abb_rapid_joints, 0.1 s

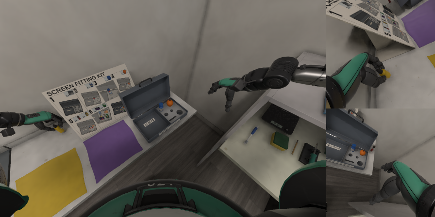R joints -17 103 10 129 72 -43 36, 423 -270 253, 0 0 -100, 95 30 0, 96, tips 15 -12 123, 21 106 124, 4 106 125, -13 107 122, -28 104 102. L joints 27 44 19 43 65 -81 -85, 437 584 61, 1 -1 -100, -79 62 -1, 17, tips 15 -30 124, 23 -62 126, 6 -61 125, -10 -42 56, -22 -41 51. Torso joints 350. Base. Camera 94 -4 603, 64 -3 -77, -5 -100 0
T_ROB_R: MoveAbsJ [-17.0,102.8,10.0,128.9,72.2,-42.6,35.7], vmax, fine, tool0;
T_ROB_R: g_MoveTo 96.0;
T_ROB_R: Set_thumb [15.0,-12.0,123.1];
T_ROB_R: Set_index [21.1,105.7,124.2];
T_ROB_R: Set_middle [4.0,106.3,125.3];
T_ROB_R: Set_ring [-12.5,106.7,121.6];
T_ROB_R: Set_little [-28.1,104.4,102.2];
T_ROB_L: MoveAbsJ [27.0,44.2,19.3,42.9,64.6,-81.5,-84.7], vmax, fine, tool0;
T_ROB_L: g_MoveTo 16.6;
T_ROB_L: Set_thumb [15.3,-29.9,124.0];
T_ROB_L: Set_index [23.5,-62.4,125.6];
T_ROB_L: Set_middle [6.2,-60.6,125.1];
T_ROB_L: Set_ring [-10.1,-42.3,56.1];
T_ROB_L: Set_little [-21.8,-41.3,50.9];
Set_torso [350.3];
Set_base [0.0,0.0,0.0];

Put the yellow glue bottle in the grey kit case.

T_ROB_R: MoveAbsJ [-16.9,102.7,9.9,128.9,72.2,-42.6,35.6], vmax, fine, tool0;
T_ROB_L: MoveAbsJ [20.4,45.7,23.3,57.0,66.5,-87.1,-75.9], vmax, fine, tool0;
T_ROB_L: g_MoveTo 1.7;
T_ROB_L: Set_thumb [17.1,-48.9,117.4];
T_ROB_L: Set_index [21.8,-51.9,122.4];
T_ROB_L: Set_middle [5.5,-51.1,120.6];
T_ROB_L: Set_ring [-10.5,-41.8,56.7];
T_ROB_L: Set_little [-21.4,-41.3,50.9];
Set_base [0.0,-0.1,0.0];
